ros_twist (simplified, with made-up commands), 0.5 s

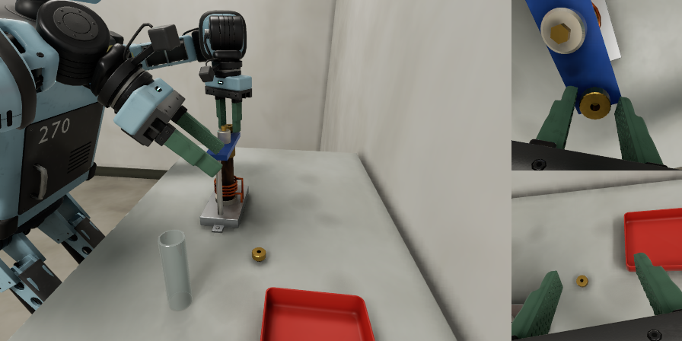R 527 -260 1100, 73 14 -67, 18 -98 0, 70. L 485 66 1049, 0 2 -100, -84 54 1, 38. Base. Camera 628 -630 1251, -10 90 -42, 99 11 1

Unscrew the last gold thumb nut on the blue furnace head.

right_twist: {linear: {x: 0.000, y: 0.000, z: 0.000}, angular: {x: 0.00, y: 0.00, z: 0.00}}
right_gripper: {position: 0.070}
left_twist: {linear: {x: 0.000, y: -0.001, z: 0.000}, angular: {x: 0.01, y: 0.03, z: -2.08}}
left_gripper: {position: 0.038}
cmd_vel: {linear: {x: 0.000, y: 0.000}, angular: {z: 0.000}}
